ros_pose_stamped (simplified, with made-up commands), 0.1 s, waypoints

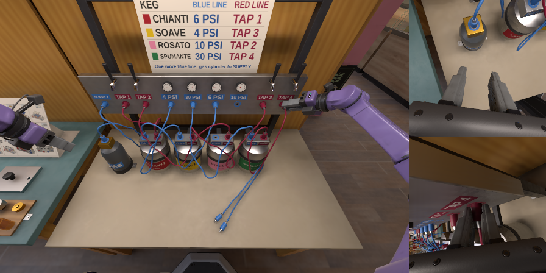R 692 -354 318, 60 57 -57, 0 -71 -71, 17. L 456 477 329, 31 -15 -94, -42 -91 1, 38. Base. Head 1 48. Camera 128 1 738, 67 1 -74, 1 -100 0
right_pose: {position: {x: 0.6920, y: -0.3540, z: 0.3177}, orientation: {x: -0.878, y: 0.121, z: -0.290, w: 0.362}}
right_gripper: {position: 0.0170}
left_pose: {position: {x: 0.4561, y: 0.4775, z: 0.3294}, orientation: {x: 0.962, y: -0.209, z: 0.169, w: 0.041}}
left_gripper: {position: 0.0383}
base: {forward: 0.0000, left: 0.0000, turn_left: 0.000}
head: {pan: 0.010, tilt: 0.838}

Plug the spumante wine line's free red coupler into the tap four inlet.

right_pose: {position: {x: 0.6934, y: -0.3539, z: 0.3174}, orientation: {x: -0.877, y: 0.122, z: -0.291, w: 0.362}}
right_gripper: {position: 0.0380}
left_pose: {position: {x: 0.4565, y: 0.4774, z: 0.3294}, orientation: {x: 0.962, y: -0.212, z: 0.169, w: 0.039}}
base: {forward: 0.0000, left: 0.0000, turn_left: -0.001}
head: {pan: 0.006, tilt: 0.836}
